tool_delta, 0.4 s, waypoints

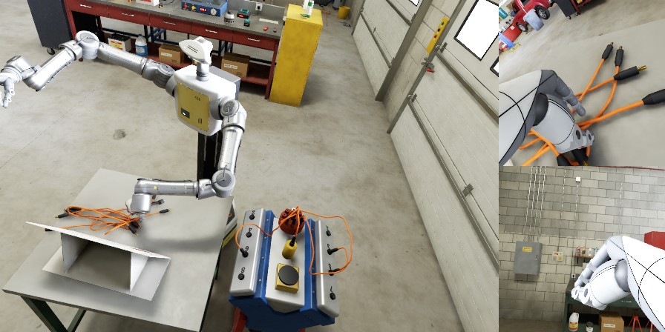R -805 657 931, 37 54 -76, -35 -67 -65, 0, tips 17 43 134, 18 57 136, 7 47 80, -11 44 71. L -360 1168 869, 0 100 0, 63 0 -78, 16, tips 15 -28 135, 16 -73 136, 7 -47 80, -11 -43 71. Base. Camera 1200, 10 66 74, 99 -14 0

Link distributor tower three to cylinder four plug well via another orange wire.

R500500500501499500500t503525490i505474488m500500497r500500497 L508506450500500499501t500501499i500500500m500500500r500499499 B500499500
